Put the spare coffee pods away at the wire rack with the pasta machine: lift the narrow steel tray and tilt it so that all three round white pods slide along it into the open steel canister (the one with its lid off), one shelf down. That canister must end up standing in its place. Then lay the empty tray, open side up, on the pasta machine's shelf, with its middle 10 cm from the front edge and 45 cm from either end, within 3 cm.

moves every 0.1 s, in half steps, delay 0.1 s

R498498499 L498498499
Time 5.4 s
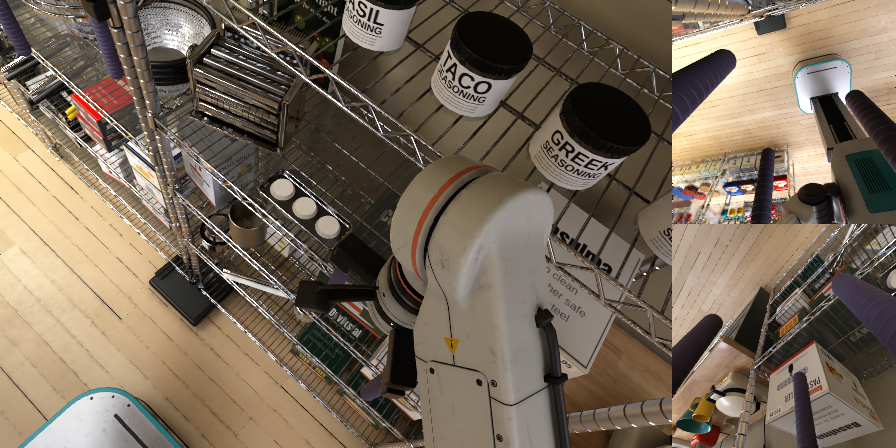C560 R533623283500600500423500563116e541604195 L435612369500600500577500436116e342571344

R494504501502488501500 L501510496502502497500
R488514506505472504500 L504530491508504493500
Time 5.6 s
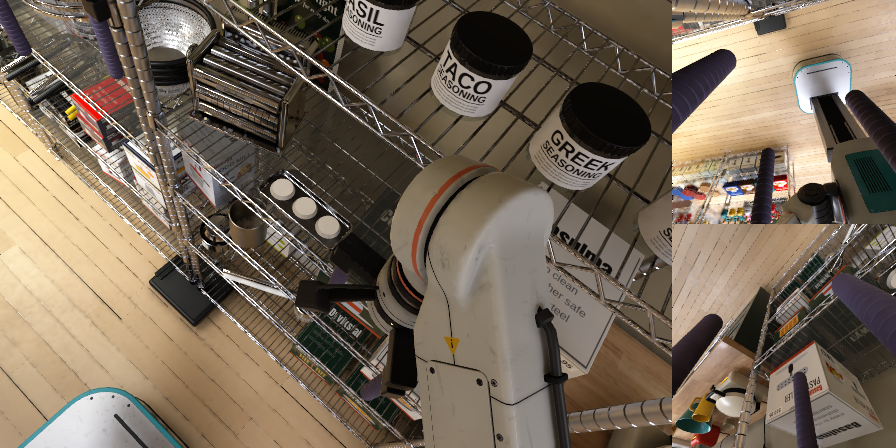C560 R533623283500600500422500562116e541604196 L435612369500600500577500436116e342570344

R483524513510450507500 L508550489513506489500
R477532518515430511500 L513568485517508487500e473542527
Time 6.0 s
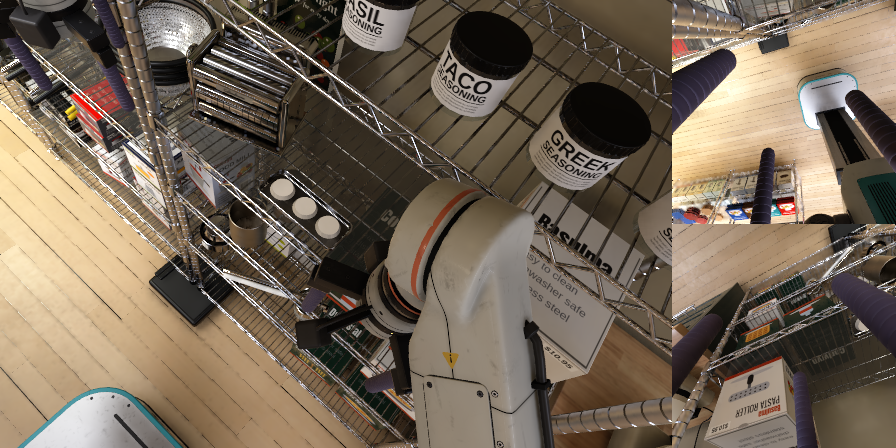C560 R529630286492599507403491523116e543610195 L438625366508599511574501432116e337577347

R478538523524418505500 L519576484519510484500e478542523
R478538523525420503500 L519578484519510484500e483542523
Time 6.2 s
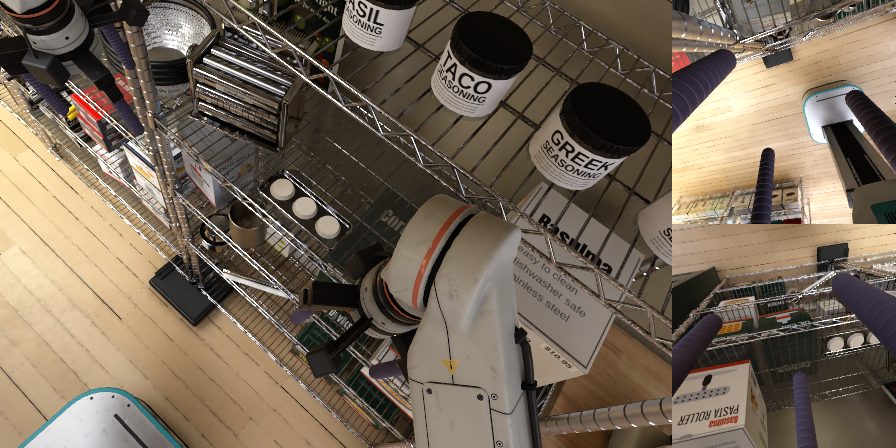C560 R526634289487598511401488490116e544615195 L440634364514597518571503430116e334581350

R478538523526422502500 L519576484521510485500e489538519
R478536526529420501500 L519576484521508485500e494534518
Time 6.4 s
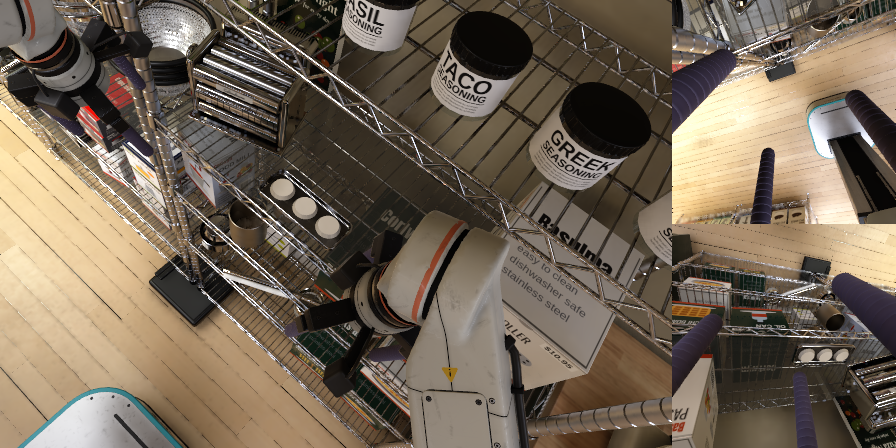C560 R524639292482597516409490459116e545619194 L443643363521595525568504427116e332586352

R480536527531422498500 L518576486522508487500e500532520
R480536530532424496500 L519576487522508487500e507530520
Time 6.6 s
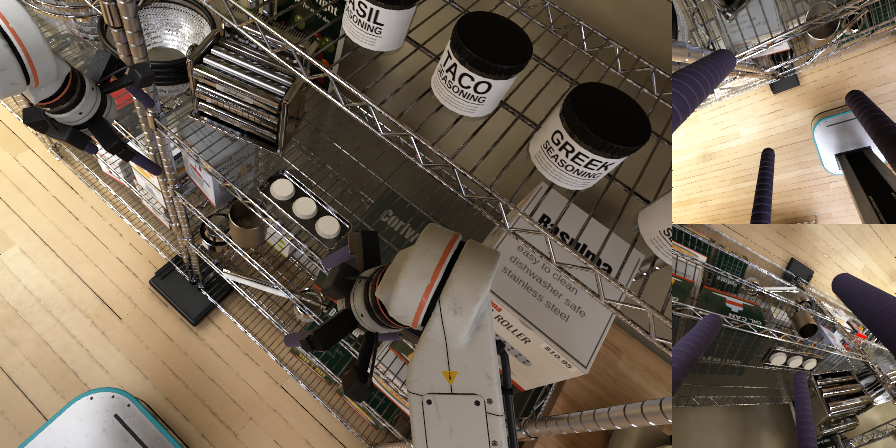C560 R522643295476595520427496432116e545622193 L445651361526591532567507426116e331589354

R479538532536424494500 L519578487522508487500e515530521
R482536534538424493500 L519578487522508487500e522528521
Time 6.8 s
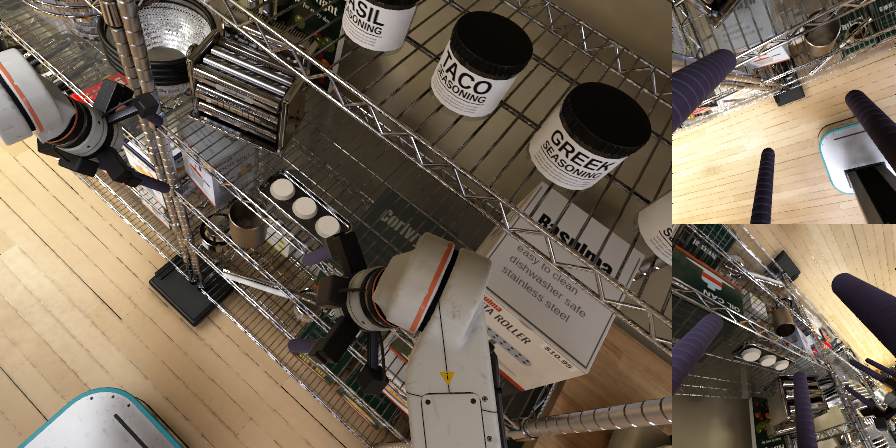C560 R520647299471593524450507414116e545625193 L448660360532587539565510424116e332593356

R484532535539426491500 L519576487522508487500e531526522
R484530538541428488500 L519576487524508488500e543528526
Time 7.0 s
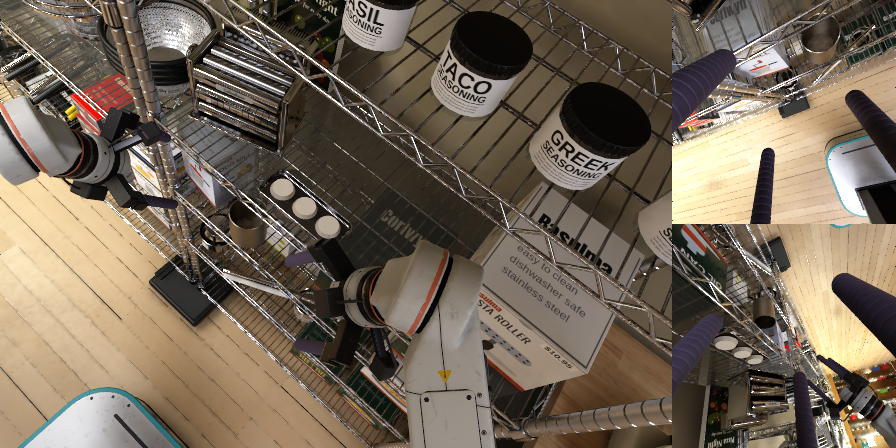C560 R518651303466590528478521405116e546629193 L450669359537581545563514423116e334595358

R486528539542430486500 L519576487523508489500e553532526
R489524542541432485500 L520574490523506489500e560536526
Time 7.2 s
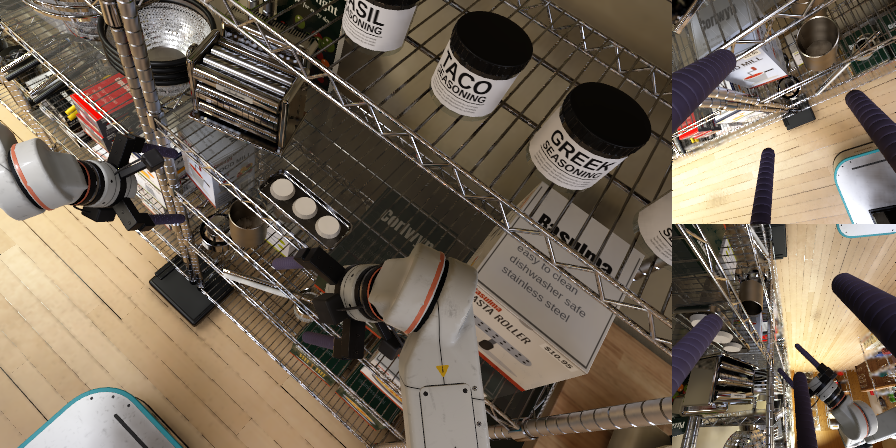C560 R516655307462587532506537407116e546632194 L453678357542575551561518423116e339598361

R493518544539434481500 L520572493523506489500
R495510548539434477500 L520572493523506489500
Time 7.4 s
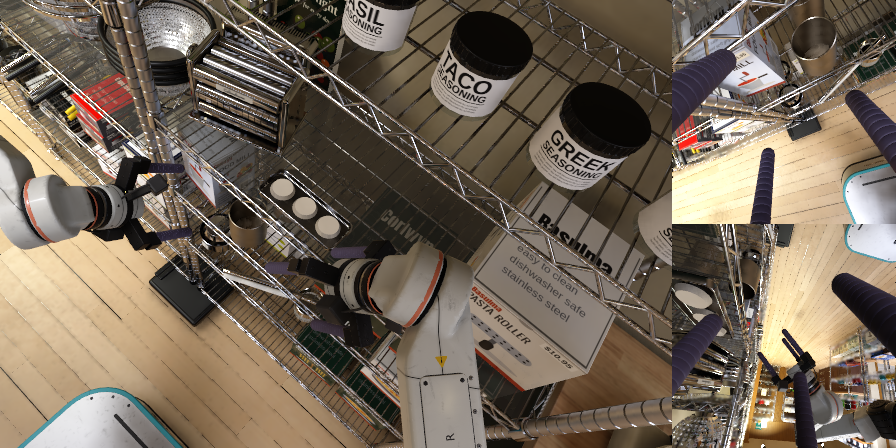C560 R516658312458584534531549419116e546634196 L455686356546569556560522423116e345602364

R499504549538436476500 L522570494524506490500
R504500545536438474500 L522570497524506490500
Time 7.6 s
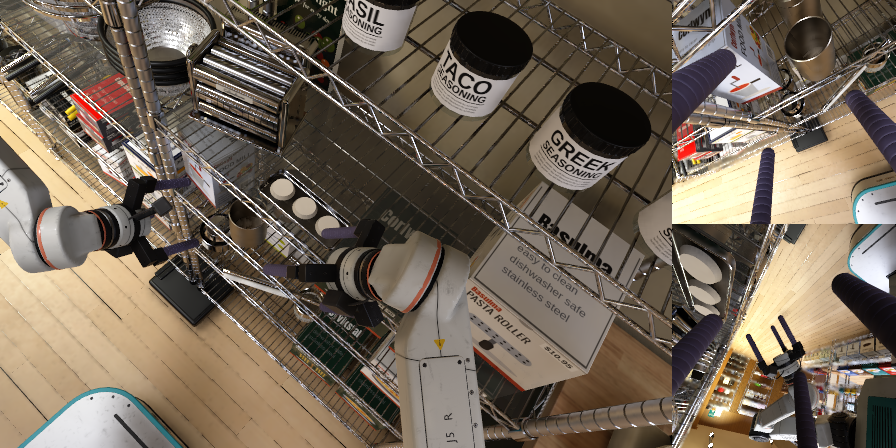C560 R515659318456583536555556438116e546635200 L458694355550563560559526424116e353607366

R509500546536438474500 L522568497523504489500
R513500544534440473500 L522564497523504489500e571578507
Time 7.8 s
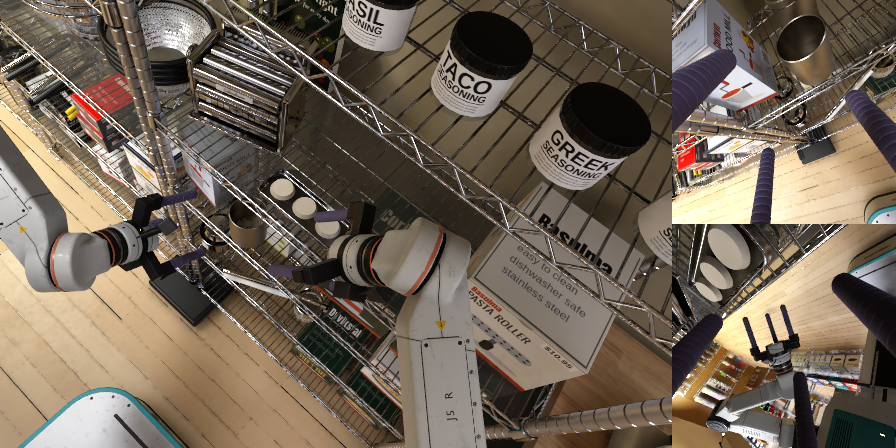C560 R516659323455582536573557461116e546635204 L461702355553555564558531425116e362613368

R514500542534442473500 L525564496523504492500e566580504
R515498543533444475500 L527568497523504492500
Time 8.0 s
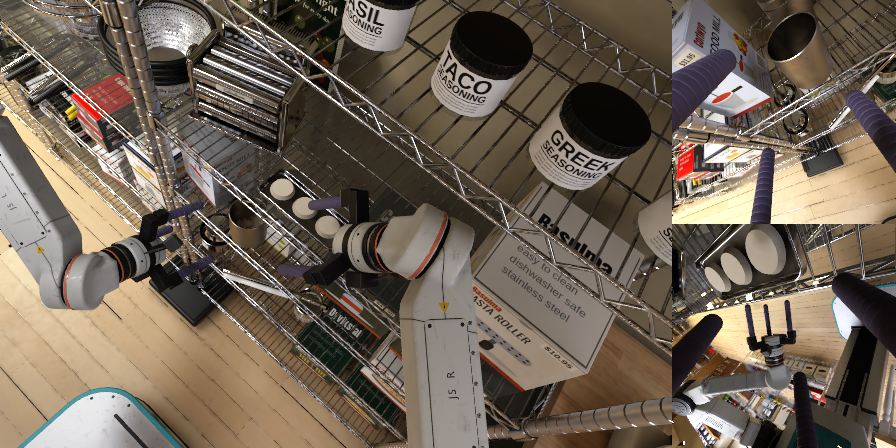C560 R518659328455582537584552487116e546634209 L464709354556548568558535427116e370621369

R517498545530448475500 L527572497524504490500
R520498547528454478500 L527572500525504489500
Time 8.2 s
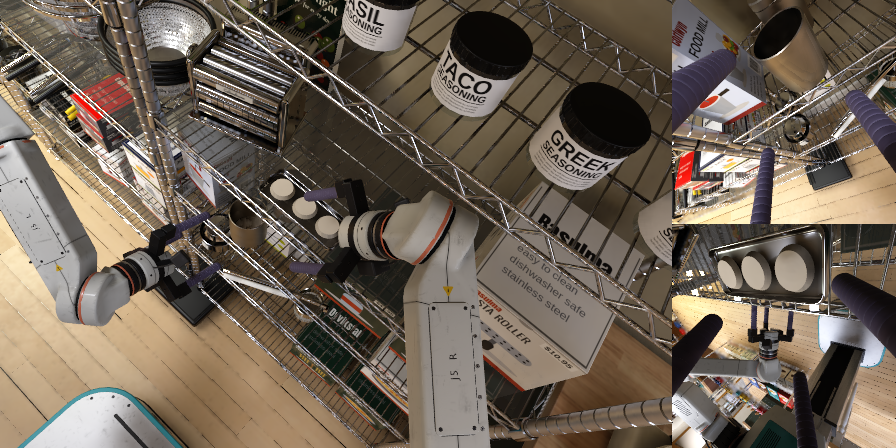C560 R520659333455581537589544512116e545634213 L467717354558540571558540429116e378630369

R521498545522464484500 L527570500524504490500
R519498539514476488500 L523562499520502493500
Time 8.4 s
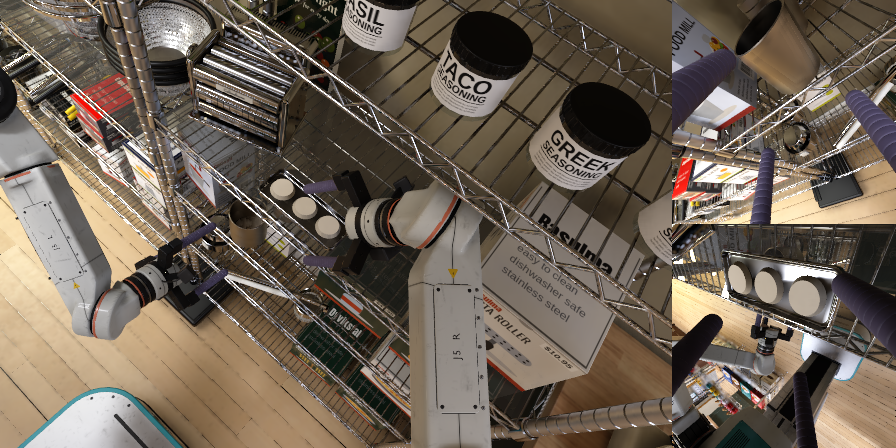C560 R523660339454581537588536531116e544633218 L470725354561531573559544433116e384641368

R514498528509486491500 L517548500516502495500
R507496515 L509524501510502497500
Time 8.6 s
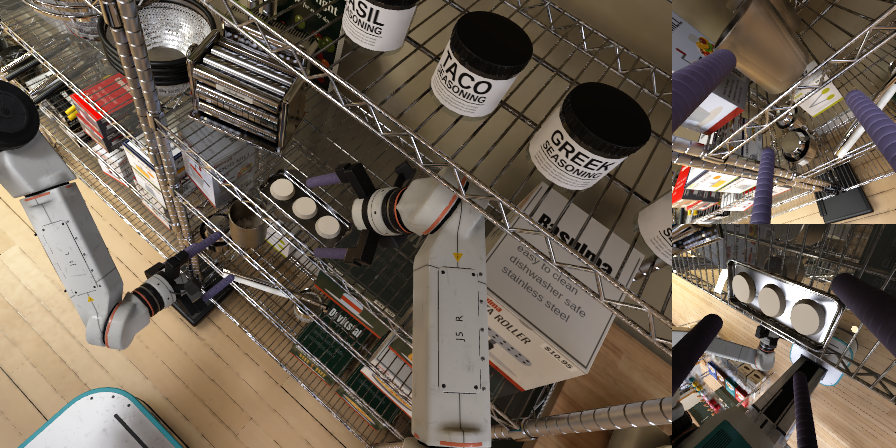C560 R525660343454581537587531540116e543632223 L473732354562524575560547435116e389650365

L503506500
hold
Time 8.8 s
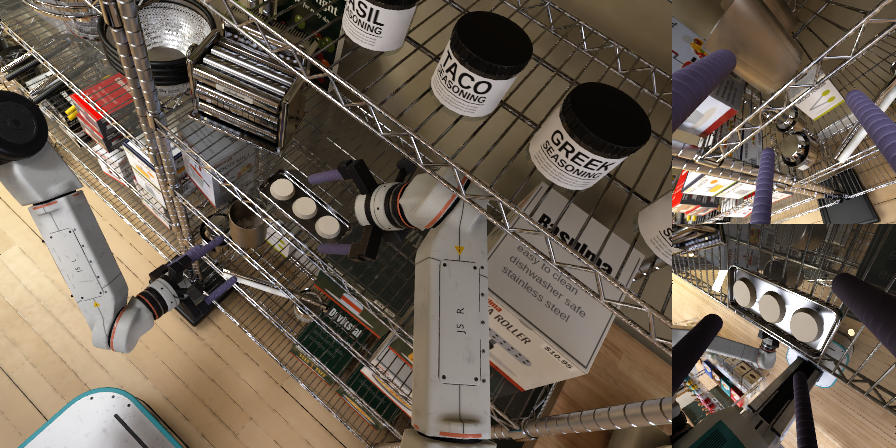C560 R526660344454581537586530541116e543631225 L474734354563521575560549436116e391654363

L497498500
hold
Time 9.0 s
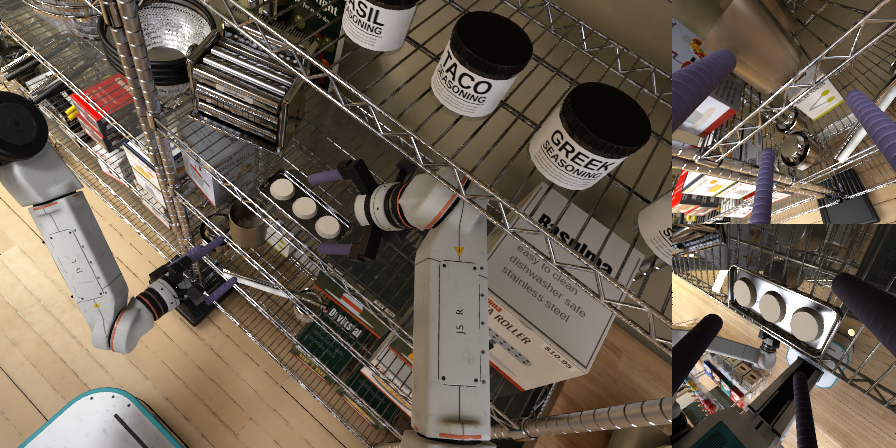C560 R526659344455581537586530541116e543631225 L474734354563521575560549436116e391654363

hold
hold
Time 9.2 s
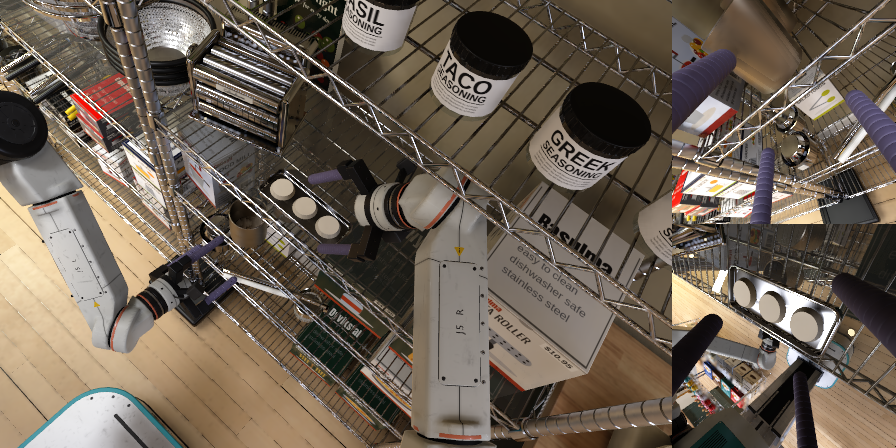C560 R526659344455581537586530541116e543631225 L474734354563521575560549436116e391654363

R497498498 L496496499
hold
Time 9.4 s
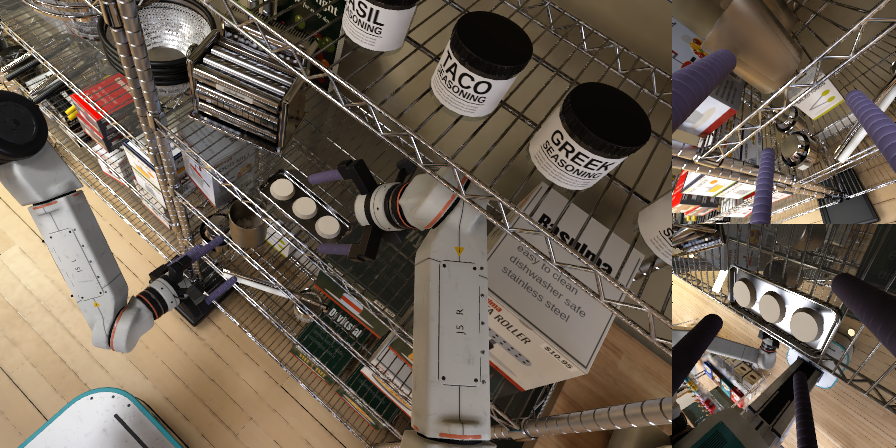C560 R526659344455581537586530541116e543631225 L474734354563521575560549436116e391654363

R496496499
hold
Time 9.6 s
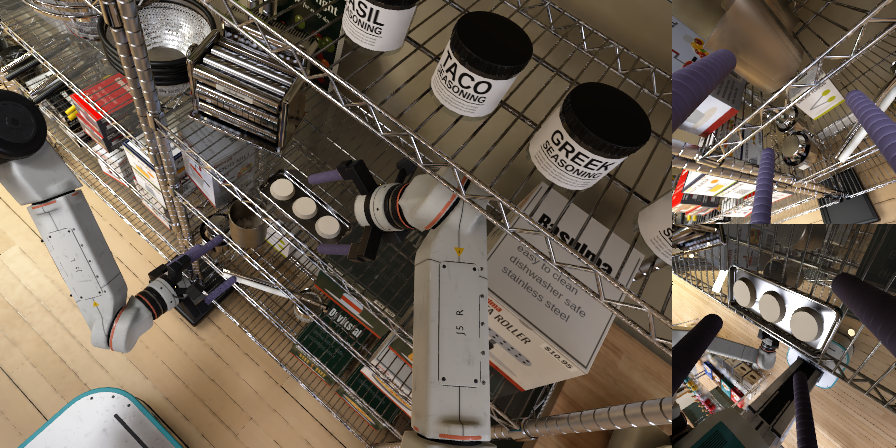C560 R526659344455581537586530541116e543632225 L474734354563521575560549436116e391653364

hold
R492502501498500496494 L505502504506500495500
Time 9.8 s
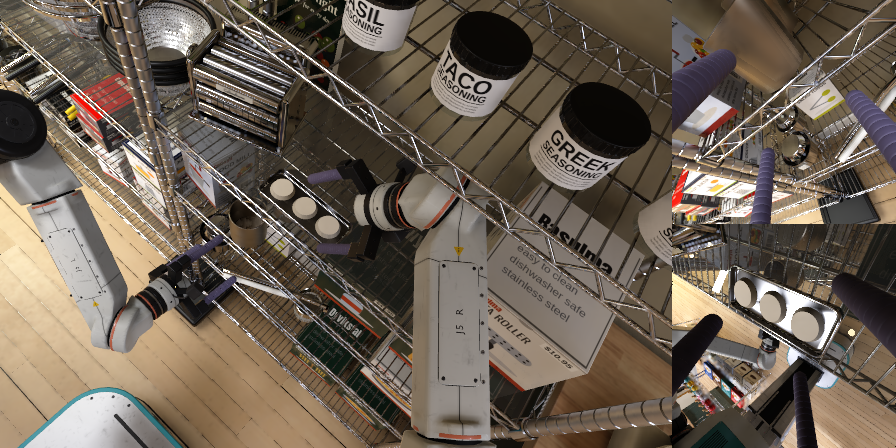C560 R525659344455581537586530541116e543631225 L474734354563521575560549436116e391653364

R485508504496498492500 L513504512513500489500
R479514509491498489500 L524506528518500486500e525524483
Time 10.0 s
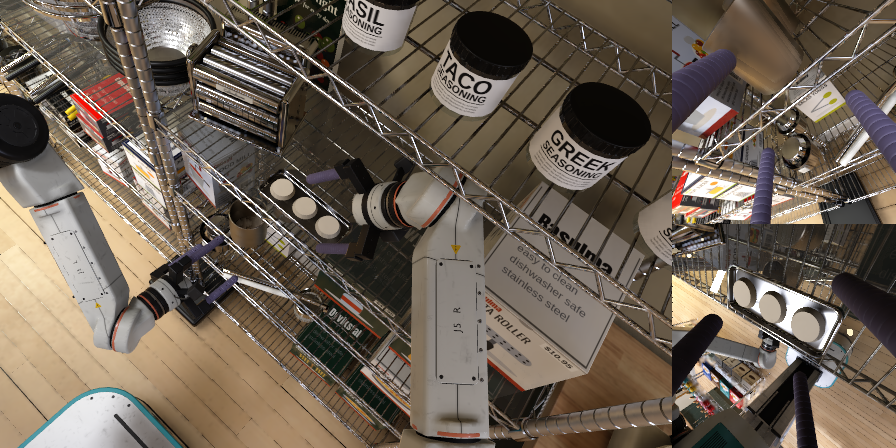C560 R525660344456582536587528541112e543631226 L475734355563517576561549438116e391655363

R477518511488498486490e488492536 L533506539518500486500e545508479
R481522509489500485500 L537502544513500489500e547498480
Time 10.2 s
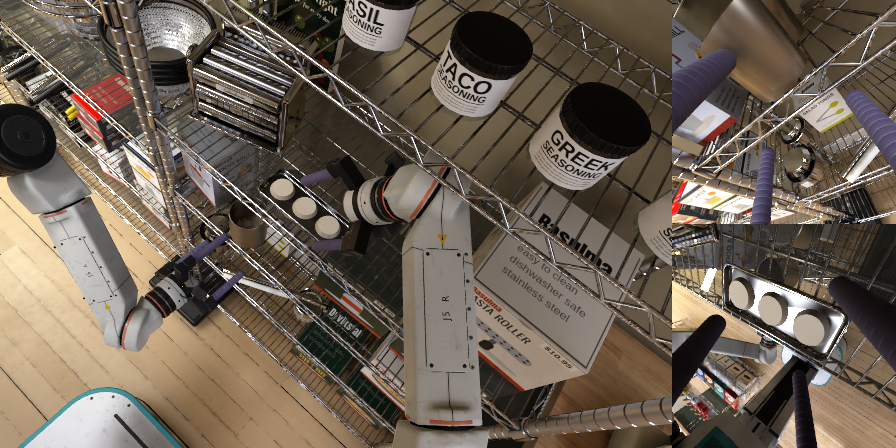C560 R522662346460586533588526540105e542630228 L478735359564508577564550442116e393658361

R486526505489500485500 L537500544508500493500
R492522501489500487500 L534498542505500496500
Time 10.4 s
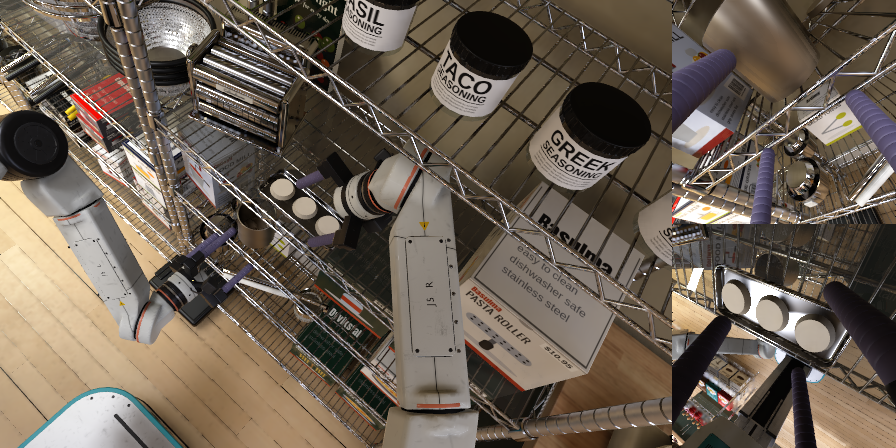C560 R521665347465589529589522539100e541629231 L483736364564503577566550444116e398658359

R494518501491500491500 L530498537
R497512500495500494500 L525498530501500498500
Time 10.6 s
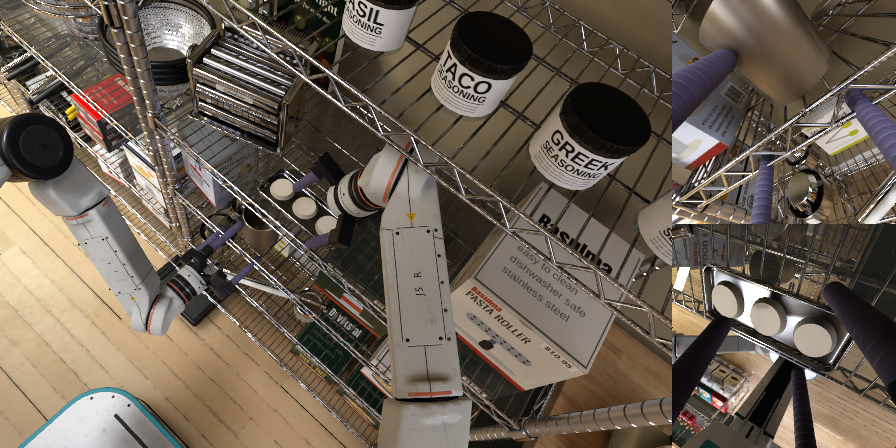C560 R520668347469592525590520538100e540628233 L486736369564500577567550445116e401657358

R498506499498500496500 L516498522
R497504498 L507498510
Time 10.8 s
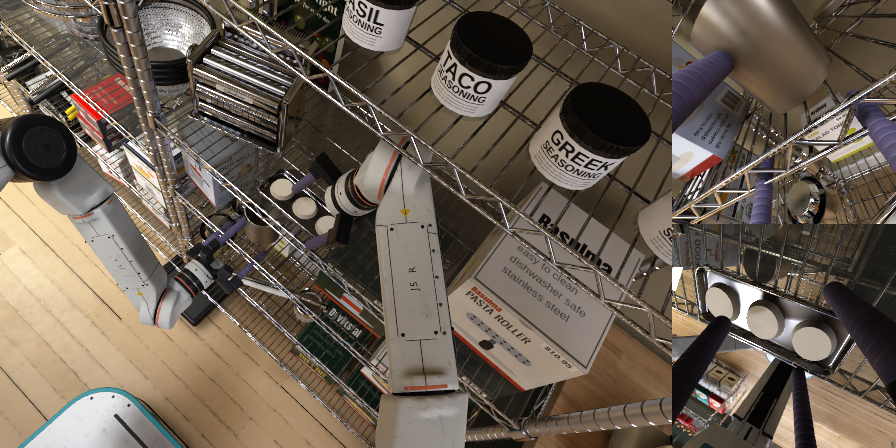C560 R520669347470592524590519538100e540627235 L489736372564499577567550445116e403656358

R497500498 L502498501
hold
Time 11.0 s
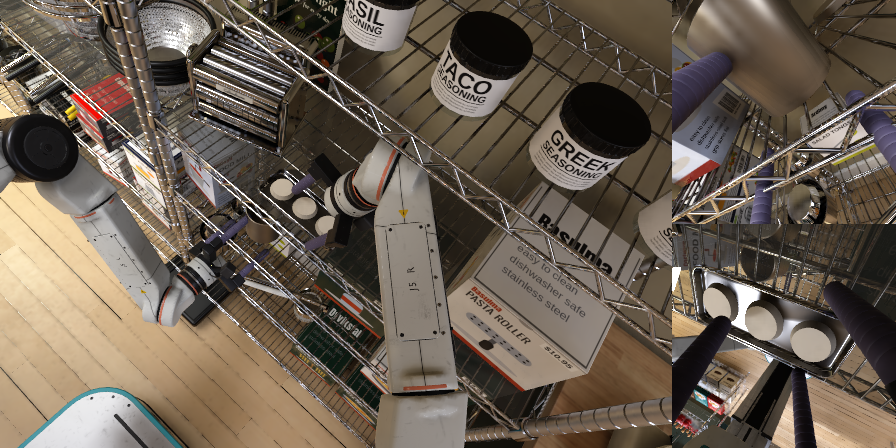C560 R520669347471593524591519538100e540627234 L490736373564500577567550445116e403656357

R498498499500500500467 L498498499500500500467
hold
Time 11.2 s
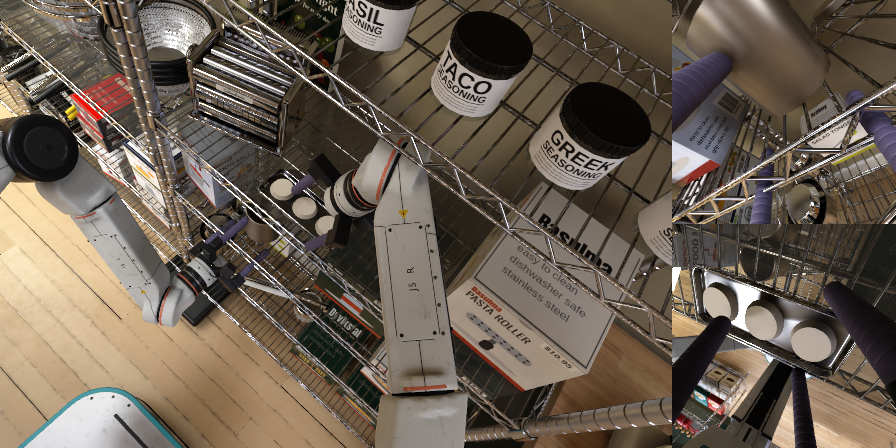C560 R520669347471593524591519538100e540627234 L490736373564500577567550445116e404656357

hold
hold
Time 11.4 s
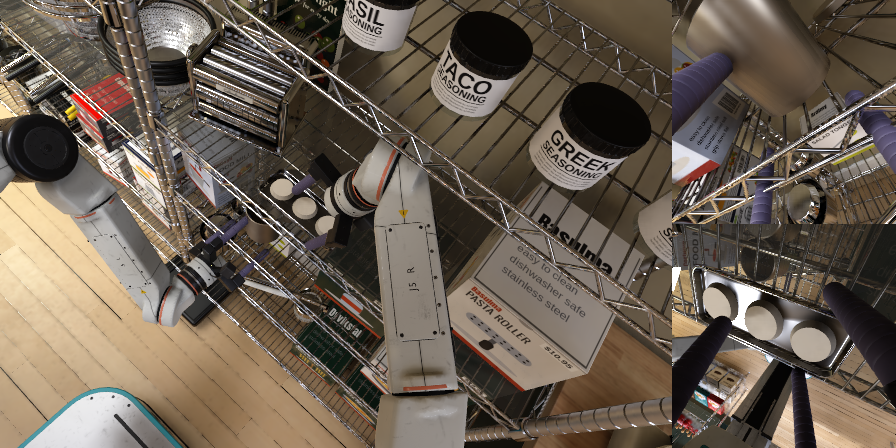C560 R520669347471593524591519538090e540627234 L490736373564499577567550445107e404656357

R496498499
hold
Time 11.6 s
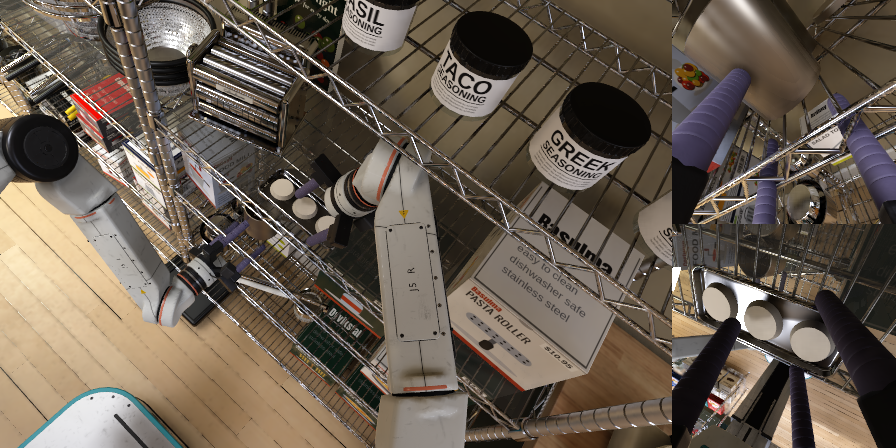C560 R520669347471593524591519538082e540627234 L490736373564500577567550445083e404656357

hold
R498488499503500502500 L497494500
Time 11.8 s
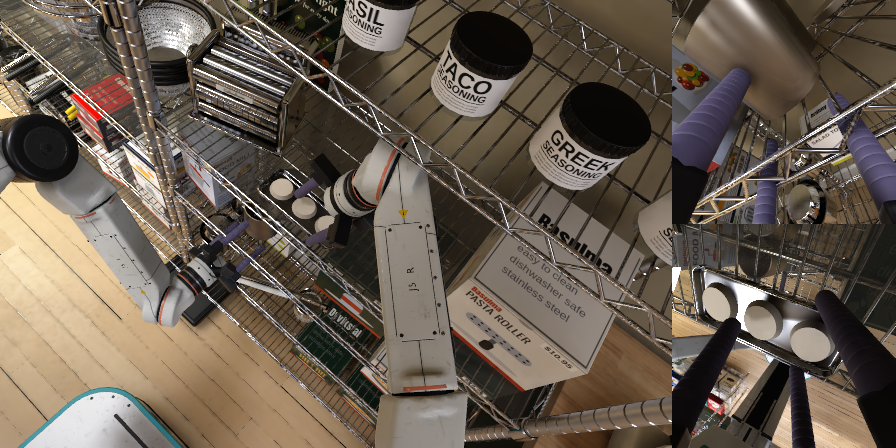C560 R520669347471593524591519538082e540627234 L490736373564500577567550445083e404656357

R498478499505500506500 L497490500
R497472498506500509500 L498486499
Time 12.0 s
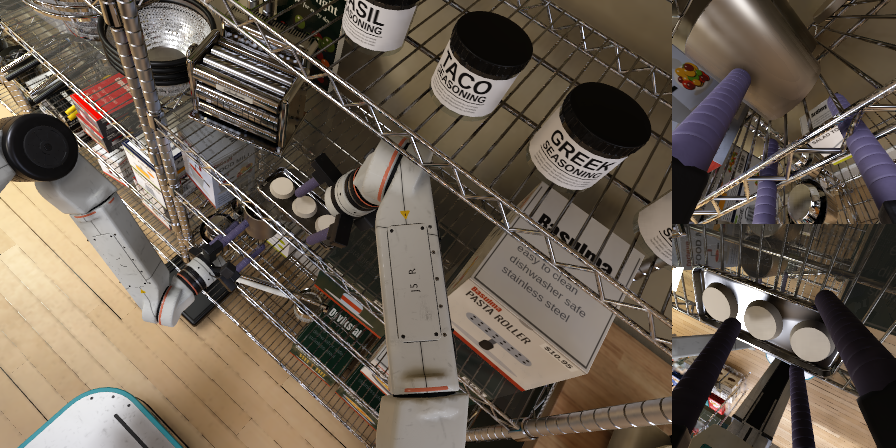C560 R520668347469592525590519538082e540628234 L490735373564500577567550445083e403655357

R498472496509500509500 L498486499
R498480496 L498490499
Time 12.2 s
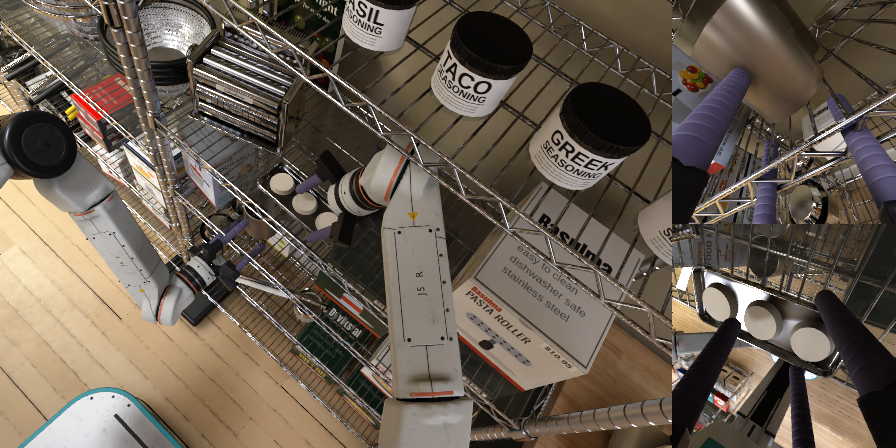C560 R520665347466590527590522539082e540628233 L490734373564500577567550445083e403654358

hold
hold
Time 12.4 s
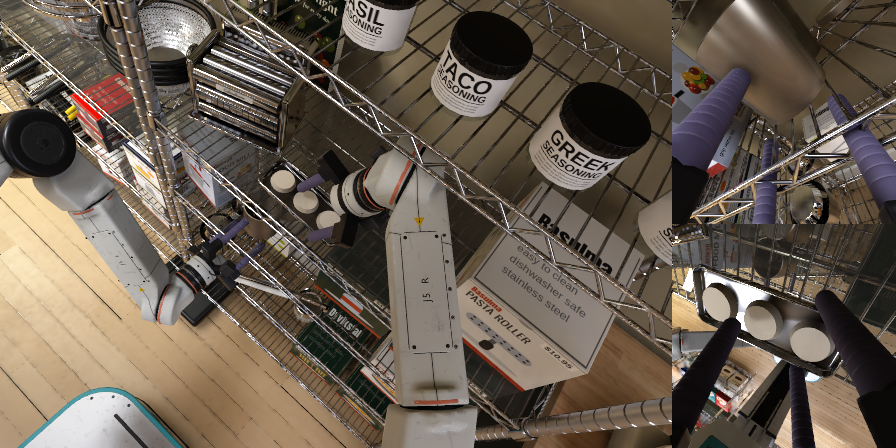C560 R520664347465589529589522539082e541628232 L490734373564500577567550445084e403654358

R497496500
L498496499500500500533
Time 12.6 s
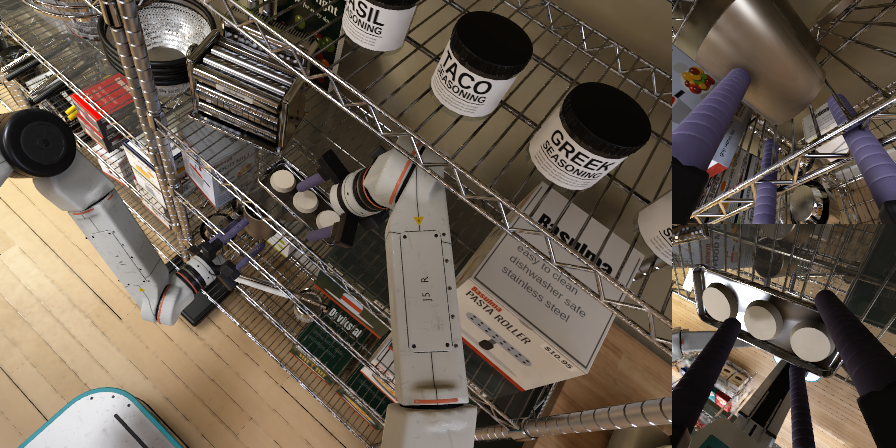C560 R520664347465589529589522539082e541628232 L490734373564500577567550445084e403654358

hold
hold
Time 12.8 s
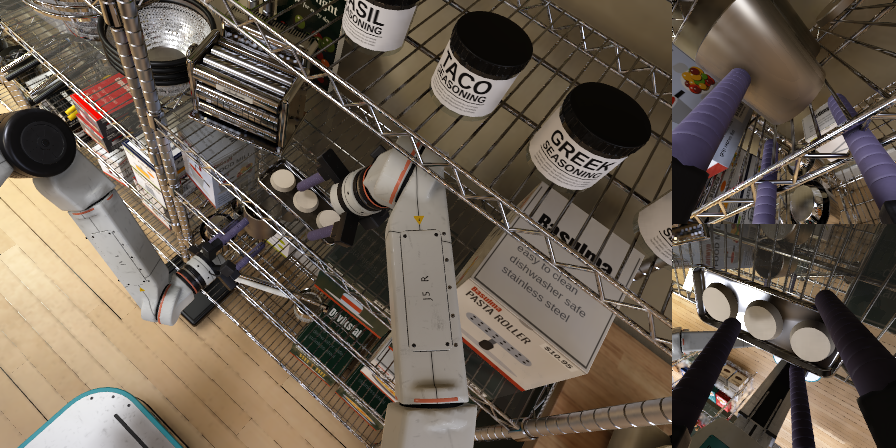C560 R520664347465589529589522539082e541628232 L490733373564500577567550445086e403654358

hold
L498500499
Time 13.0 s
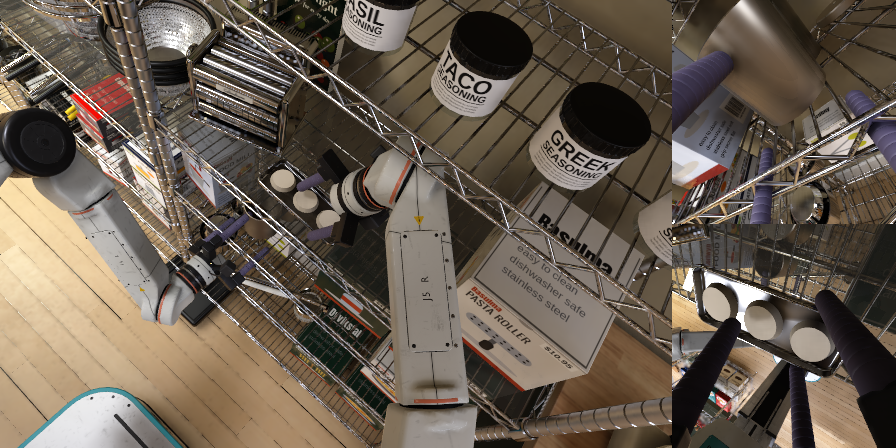C560 R520664347465589529589522539082e541628232 L490733373564500577567550445116e403654358

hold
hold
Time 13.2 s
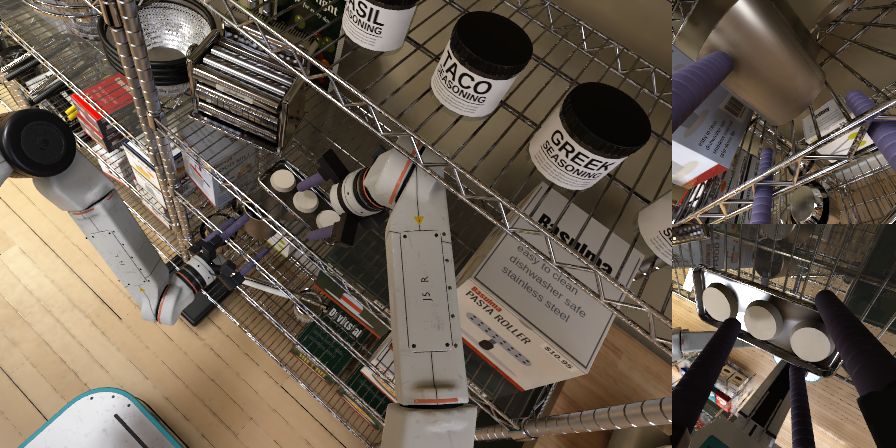C560 R520664347465589529589522539082e541628232 L490733373564500577567550445116e403654358

L506502499
L513506502
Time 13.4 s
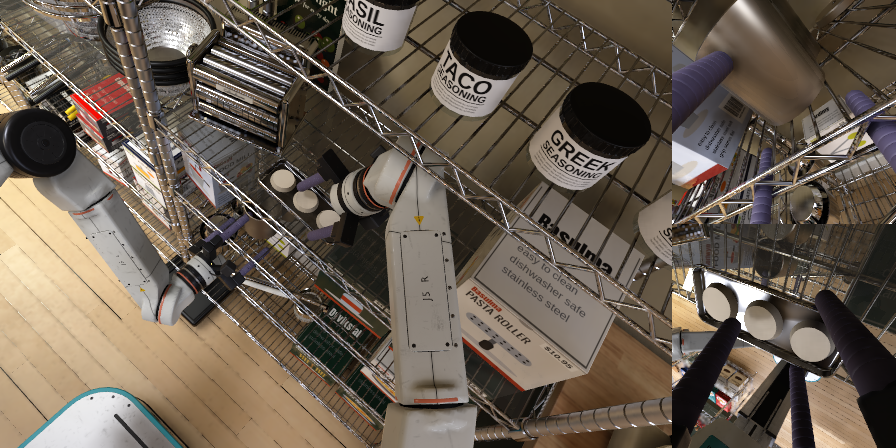C560 R520664347465589529589522539082e541628232 L490734373564500577567550445116e403654358

L520506510
L521506518
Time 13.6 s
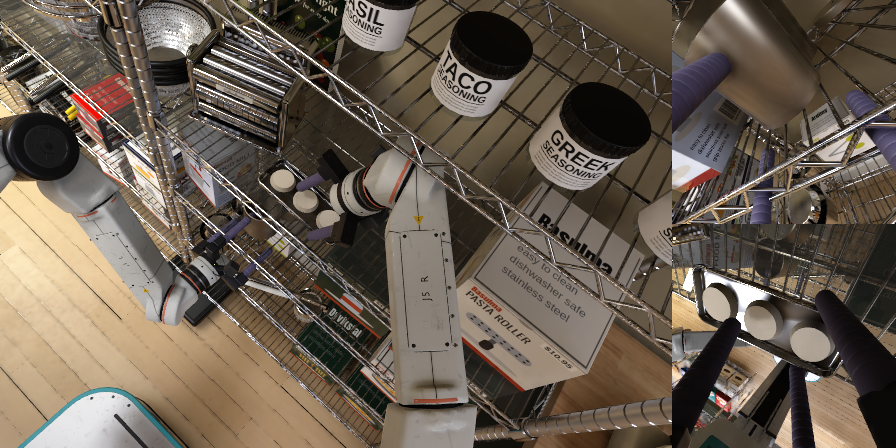C560 R520664347465589529589522539082e541628232 L492735374564500577567550445116e404654357

L520504520
L516502519e524490488
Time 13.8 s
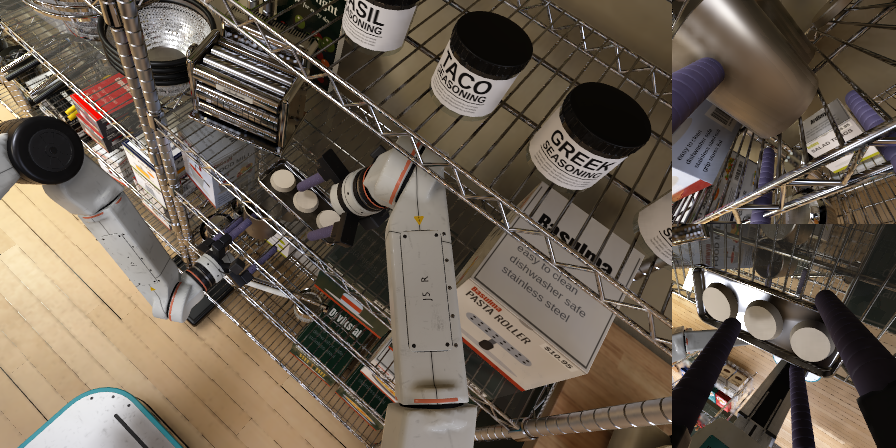C560 R520664347465589529589522539082e541628232 L495735376564500577567550445116e406655356

L513500517e528488486
L509498511e520488490
